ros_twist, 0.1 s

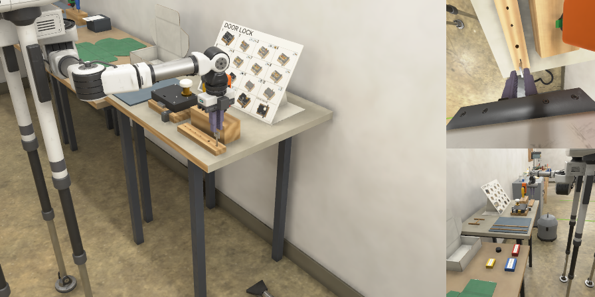R 541 -464 973, -1 0 -100, 100 2 -1, 14. Base. Camera -253 -1544 1691, 52 68 -51, 79 -61 0

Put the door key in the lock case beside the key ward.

twist: {linear: {x: 0.004, y: -0.001, z: -0.060}, angular: {x: 0.00, y: 0.00, z: 0.00}}
gripper: {position: 0.014}
cmd_vel: {linear: {x: 0.000, y: 0.000}, angular: {z: 0.00}}
